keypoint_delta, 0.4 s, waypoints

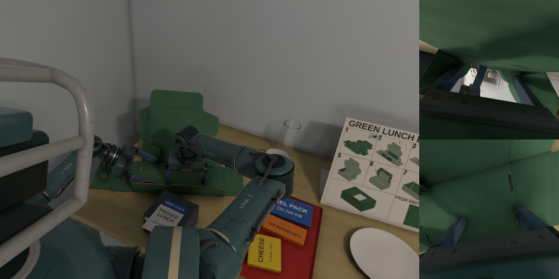R -17 702 715, 0 98 19, 100 0 0, 110. L -138 688 728, 90 44 3, -2 -1 100, 110. Base. Camera 719, 6 59 80, 100 -9 0

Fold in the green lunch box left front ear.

R504517500498501495507499496 L478496510499502487498501514 B500500500
